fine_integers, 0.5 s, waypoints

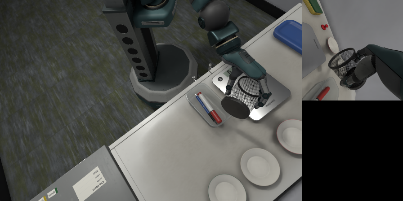R 424 -533 145, -1 -55 -84, 83 -46 30, 72, tips 15 2 126, 21 90 127, 4 89 126. Camera 301 -777 671, -25 36 -90, 97 16 -20
42446,-53347,14499,22992,12329,-3739,7219,1530,225,12577,2072,8971,12722,369,8915,12598

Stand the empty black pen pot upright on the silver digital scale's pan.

44309,-50287,12865,25720,7488,2953,5725,1469,2249,12578,2005,8292,12808,375,7549,12475
